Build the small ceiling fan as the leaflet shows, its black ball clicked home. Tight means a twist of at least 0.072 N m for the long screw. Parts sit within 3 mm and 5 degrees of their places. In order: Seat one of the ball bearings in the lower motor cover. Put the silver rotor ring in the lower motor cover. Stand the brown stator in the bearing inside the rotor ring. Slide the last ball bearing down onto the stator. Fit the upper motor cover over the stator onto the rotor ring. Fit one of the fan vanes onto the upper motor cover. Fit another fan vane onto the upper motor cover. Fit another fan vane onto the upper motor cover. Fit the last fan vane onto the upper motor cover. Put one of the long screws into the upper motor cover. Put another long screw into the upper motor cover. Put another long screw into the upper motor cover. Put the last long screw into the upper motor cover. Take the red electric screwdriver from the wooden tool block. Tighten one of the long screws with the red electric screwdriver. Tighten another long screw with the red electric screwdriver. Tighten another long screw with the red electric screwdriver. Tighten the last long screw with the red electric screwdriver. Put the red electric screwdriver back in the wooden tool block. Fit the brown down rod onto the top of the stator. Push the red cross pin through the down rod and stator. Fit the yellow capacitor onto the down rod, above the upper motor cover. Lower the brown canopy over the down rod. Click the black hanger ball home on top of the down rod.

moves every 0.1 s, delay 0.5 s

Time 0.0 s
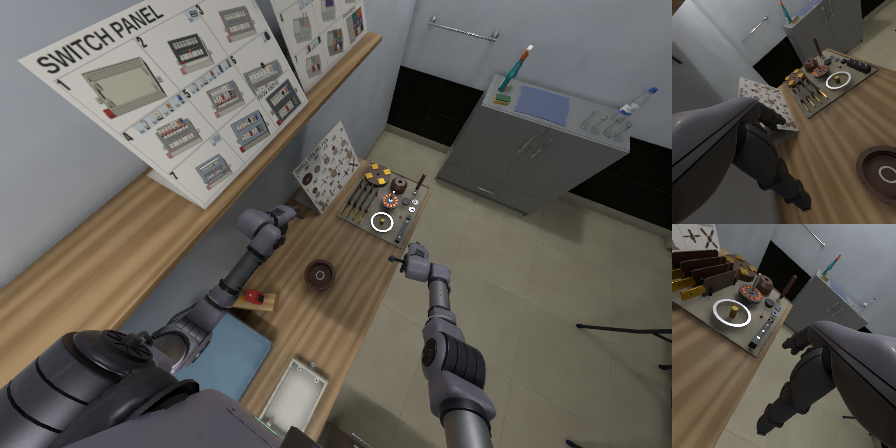C564 R572729322500600500549500587096t515488623i526605624m505606625r484606622l460602603e554630237 L455693340500600500451500413096t515512623i526395624m505394625r484394622l460398603e409651246 E530563

hold
E490500
E466502
E433504
E401505
E379506
E373507
E383506
E407505
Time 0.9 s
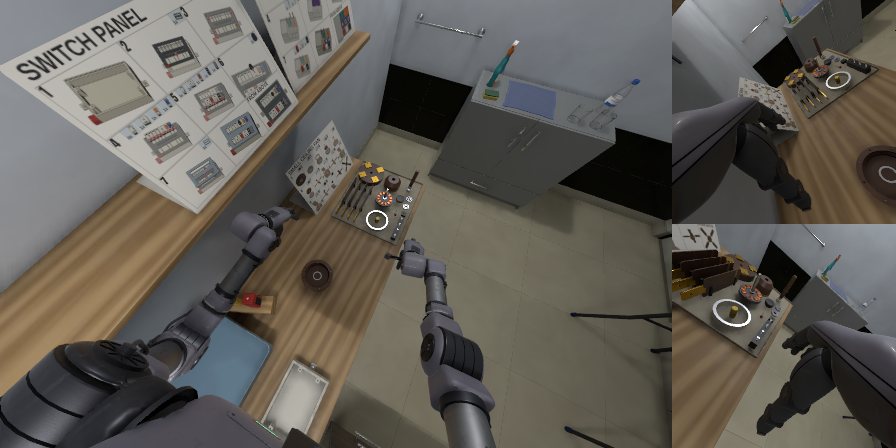C564 R569729325500600500546500589096t515488623i526605624m505606625r484606622l460602603e554630239 L451693338500600500454500411096t515512623i526395624m505394625r484394622l460398603e408651242 E526564

E443503
hold
hold
hold
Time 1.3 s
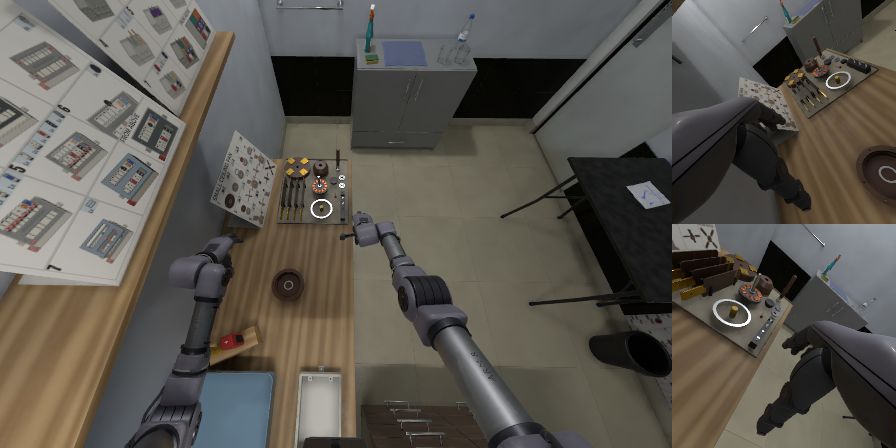C565 R521726348500600500502500600096t515488623i526605624m505606625r484606622l460602603e545627264 L409690307500600500498500400096t515512623i526395624m505394625r484394622l460398603e413648203 E497565

hold
hold
hold
hold
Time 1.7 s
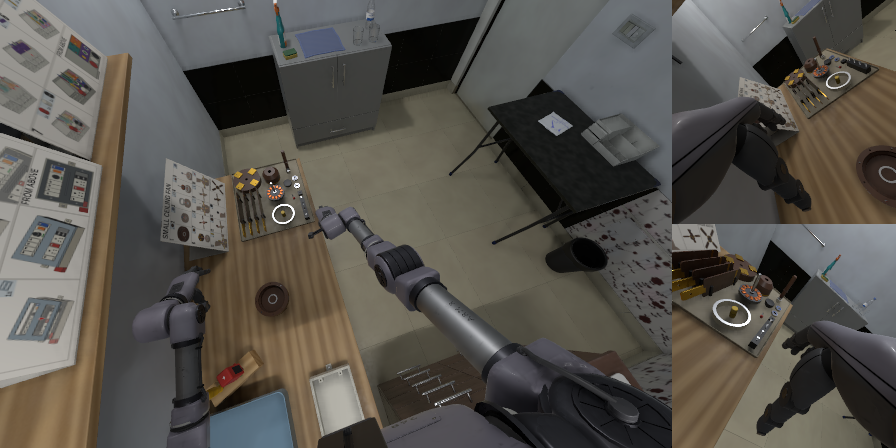C566 R483726350500600500470500596096t515488623i526605624m505606625r484606622l460602603e533627279 L390690277500600500530500404096t515512623i526395624m505394625r484394622l460398603e427648179 E482566

R501500501
R504500503502501500500
R507500507505502500500
R512502508506503500500
R515500513509504501500
R519500514511504501500
R523499515513504502500
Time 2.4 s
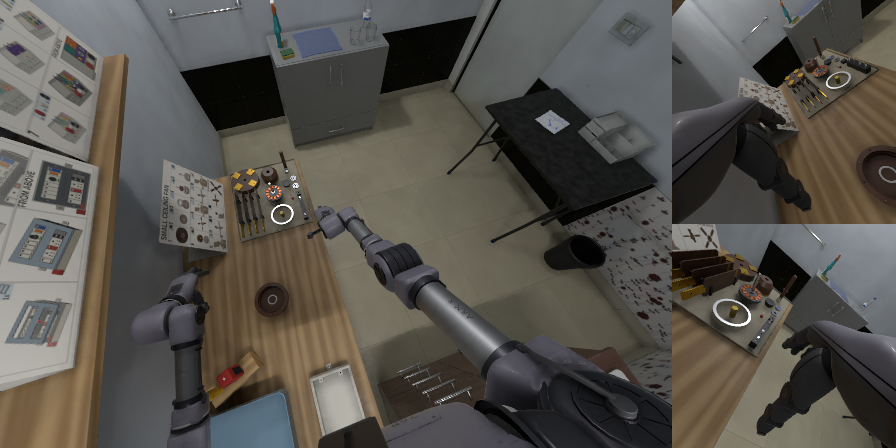C566 R482726351500600500470500595096t515488623i526605624m505606625r484606622l460602603e533626280 L389689276500600500531500405096t515512623i526395624m505394625r484394622l460398603e427648178 E482566

R526495517515504502500
R528492516516504503500
R529488514517503504500
R532484512518501504500
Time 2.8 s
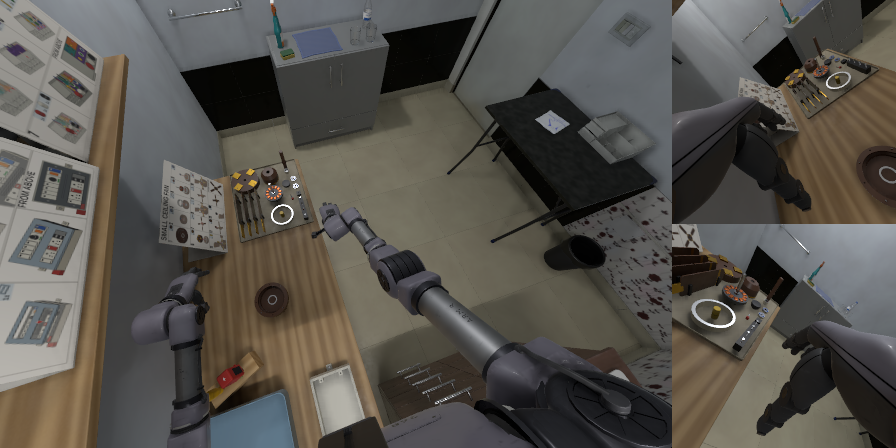C566 R488726355499599511474489596096t515488623i526605624m505606625r484606622l460602603e535630276 L389690276500600500531500405096t515512623i526395624m505394625r484394622l460398603e427648178 E482566

R532480508518498504500
R531477504517496504500
R530473499516494504500
R528469493515493504500e523515466
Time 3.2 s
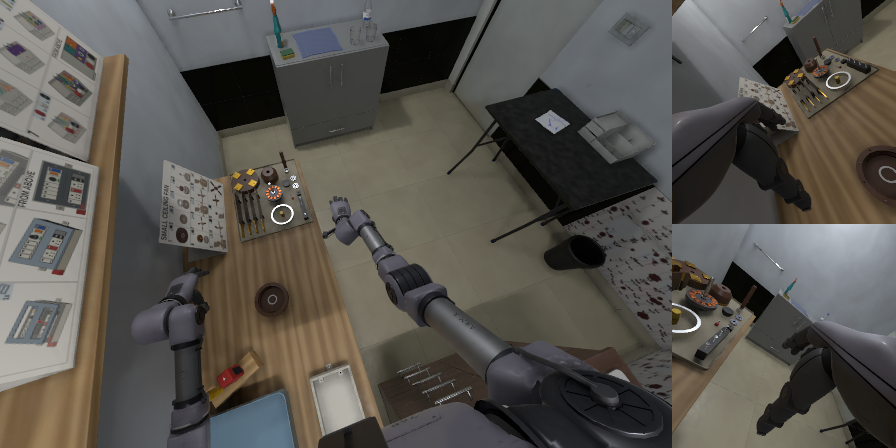C566 R499723363497594533481467592096t515488623i526605624m505606625r484606622l460602603e541637270 L389689276500600500531500405096t515512623i526395624m505394625r484394622l460398603e427648178 E482566

R527467488513491503500e523513464
R526464483510490503500e525511463
R525461479508490502500
R523459475506491501500
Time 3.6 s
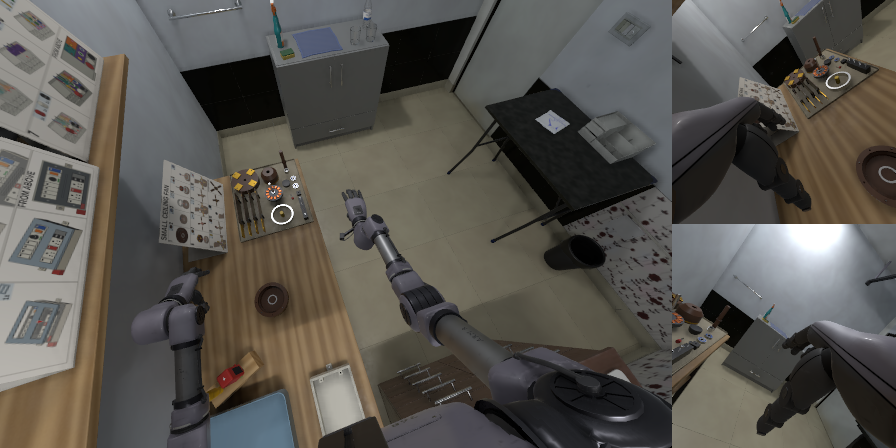C566 R512714367489582556480443580096t515488623i526605624m505606625r484606622l460602603e550645259 L389689276500600500531500405096t515512623i526395624m505394625r484394622l460398603e427648178 E482566

R522459473503491501500
R519459472501493501500
R517459472500494500500
R515460471499496500500
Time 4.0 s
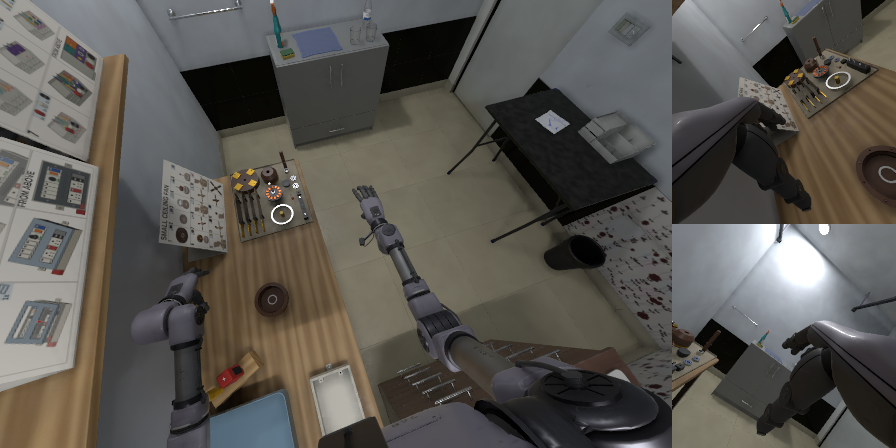C566 R523699362477571566473430566096t515488623i526605624m505606625r484606622l460602603e561650244 L389689276500600500531500405096t515512623i526395624m505394625r484394622l460398603e427648178 E482566

R514460472499497500500
R512461472498499500500
R510463475
R508464476499501501500
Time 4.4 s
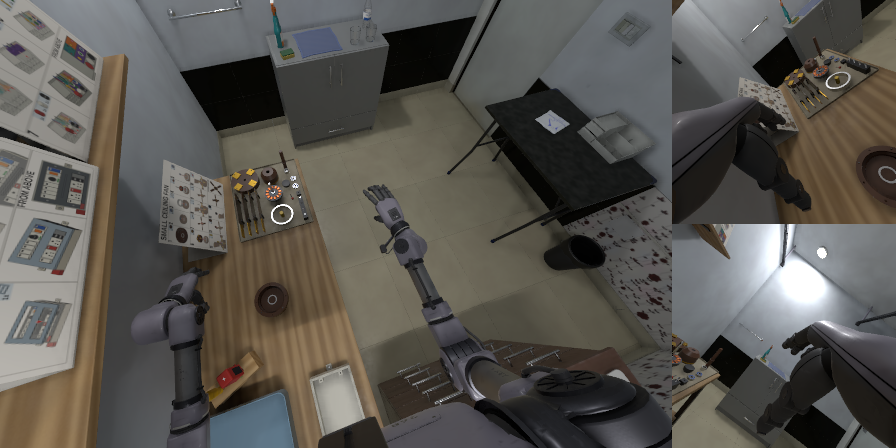C566 R532682350468569565466427560096t515488623i526605624m505606625r484606622l460602603e573651229 L389689276500600500531500405096t515512623i526395624m505394625r484394622l460398603e427648178 E482566

R507467478499501501500
R506472481499501501500
R505476484500501501500
R504480488500501501500
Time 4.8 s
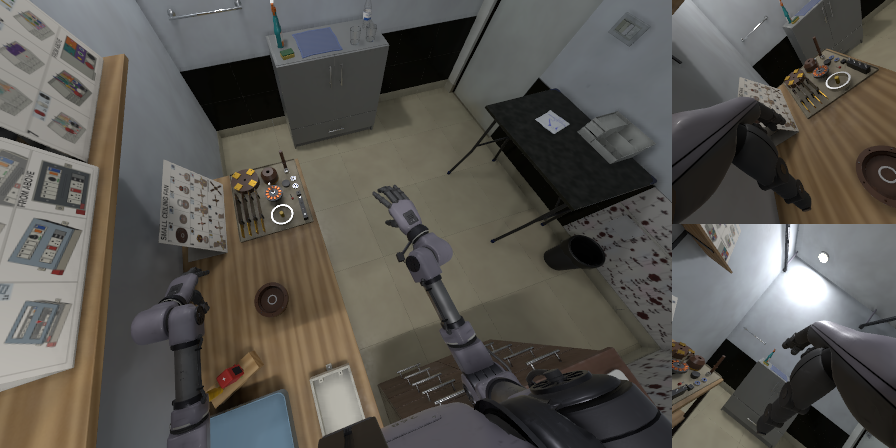C566 R538665338467571562463429560096t515488623i526605624m505606625r484606622l460602603e582649216 L389689276500600500531500405096t515512623i526395624m505394625r484394622l460398603e427648178 E482566

R502485491500501501500
R501492495500501501500
R500497498
hold
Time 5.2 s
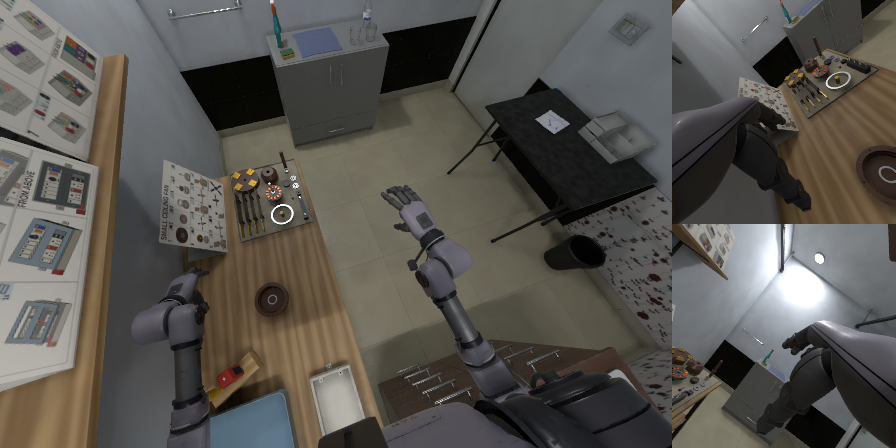C566 R541651328467571562465430562096t515488623i526605624m505606625r484606622l460602603e589646208 L389689276500600500531500405096t515512623i526395624m505394625r484394622l460398603e427648178 E482566

hold
R500500500
hold
Rr501487501l501497502
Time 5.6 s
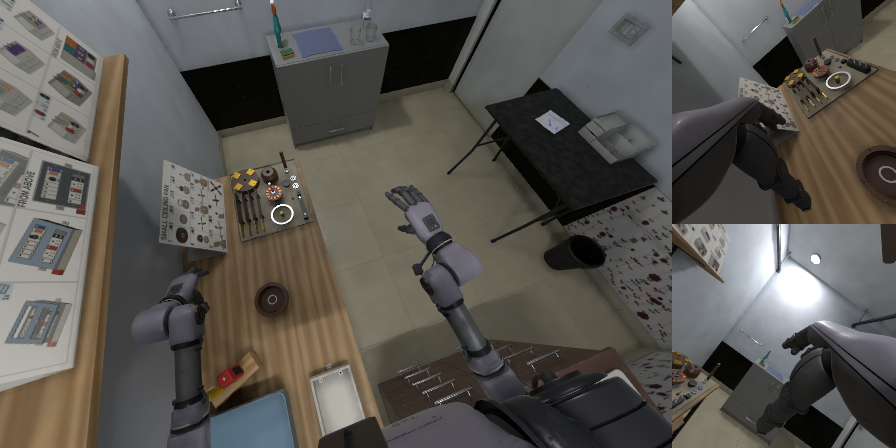C566 R542646325467571562467429563096t515488623i526605624m505606625r484606622l460602603e592644205 L389689276500600500531500405096t515512623i526395624m505394625r484394622l460398603e427648178 E482566

Rr503461494l505476506
Rr505439468l512445493
Rr504449451l512440464
Rr501475452l507462452
Rr500495473l501490465
Rr500500491l500500488
Rt500501500i500499500m500499500r500500498l500501496
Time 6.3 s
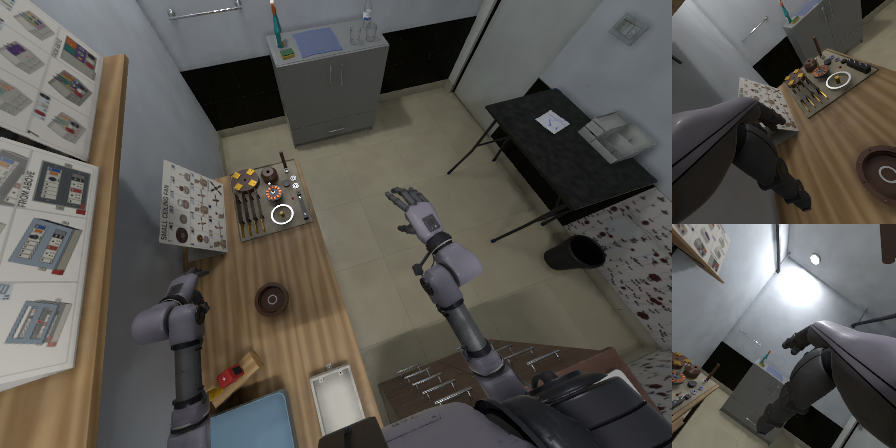C566 R542646325467571562467429563096t515488623i526605624m505606625r486579620l464587609e592644205 L389689276500600500531500405096t515512623i526395624m505394625r484394622l460398603e427648178 E482566

R502502500500498498500t500504501i500496501m500496500r500500499 L506494502503500500500
R505506500500496494500t500507501i499493501m500492500 L514486505507501501500
R509510499500493491500t500509501i499491501m500490500l500500499 L524478509511501502500
R511514499499491488500t500510500i499490500m500489500 L530471512514502502500
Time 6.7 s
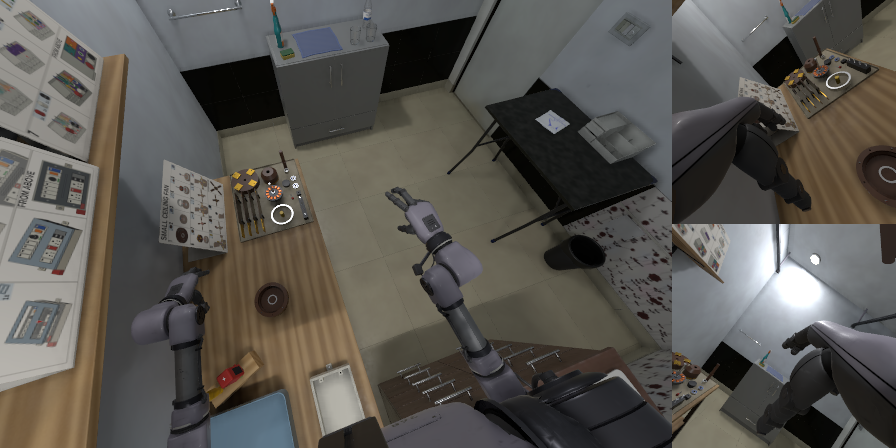C566 R542646325467571562467429563096t515488623i526605624m505606625r489540567l473537562e592644205 L389689276500600500531500405096t515512623i526395624m505394625r484394622l460398603e427648178 E482566

R513516500499489487500t500511500i499490500m500489500 L533467513516502503500
R514518500499488486500t500511500i499490500m500489500 L531465511518502503500
R517520499498488486500t500511500i499490500m500489500 L526465508518503503500
R518523499496488487500t500511500i499489500m500489500 L519465505518504504500
